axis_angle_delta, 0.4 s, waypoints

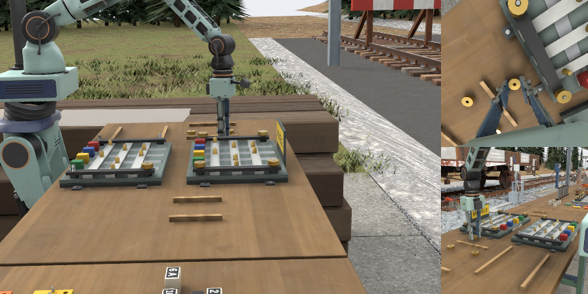R 610 -112 30, 0 -1 -100, -29 -96 1, 28. Base. Camera 574 -1971 439, 1 97 -24, 100 -2 -2

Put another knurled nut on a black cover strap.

position: -2.2 -0.9 5.3; rotation: 0.01 0.04 1.00 12.1; gripper: 2.0
base: 0.0 0.0 0.0
